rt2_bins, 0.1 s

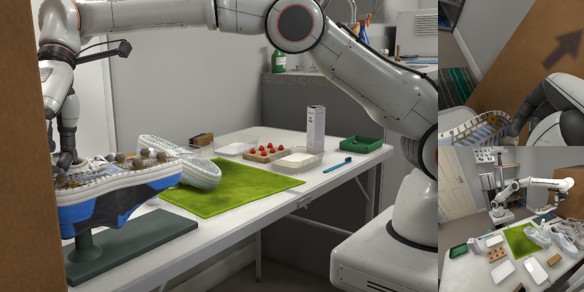R 497 534 858, -3 2 -100, -58 82 3, 3, tips 24 48 155, 26 82 157, 9 63 94, -14 59 84, -31 58 76. Base. Camera -164 844 1072, 66 -71 -24, -73 -68 -3

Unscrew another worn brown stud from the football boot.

0 128 127 129 128 127 103 241 128 127 128 128 130 128 128 128 128 128 128 128 128 128 128 128 128 128
